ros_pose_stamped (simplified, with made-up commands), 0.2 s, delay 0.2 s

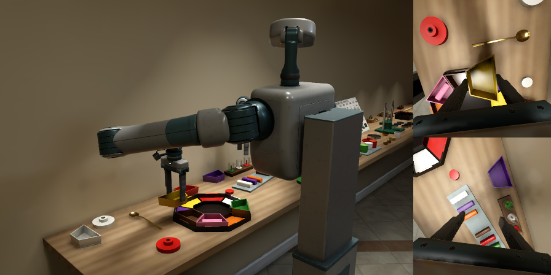R 598 -415 177, 0 0 -100, 86 -51 0, 94. L 513 134 112, -1 0 -100, 100 1 -1, 76. Base. Camera -639 1086 764, 69 -68 -26, -71 -71 -1
right_pose: {position: {x: 0.5976, y: -0.4155, z: 0.1765}, orientation: {x: -0.869, y: -0.494, z: 0.002, w: 0.000}}
right_gripper: {position: 0.0945}
left_pose: {position: {x: 0.5126, y: 0.1345, z: 0.1117}, orientation: {x: -0.703, y: -0.712, z: 0.004, w: 0.006}}
left_gripper: {position: 0.0759}
base: {forward: 0.0000, left: 0.0000, turn_left: 0.000}

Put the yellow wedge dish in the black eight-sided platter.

right_pose: {position: {x: 0.5975, y: -0.4160, z: 0.1764}, orientation: {x: -0.869, y: -0.494, z: 0.001, w: 0.000}}
left_pose: {position: {x: 0.5611, y: 0.0071, z: 0.1062}, orientation: {x: -0.705, y: -0.709, z: 0.003, w: 0.000}}
left_gripper: {position: 0.0721}
base: {forward: 0.0000, left: -0.0002, turn_left: 0.000}
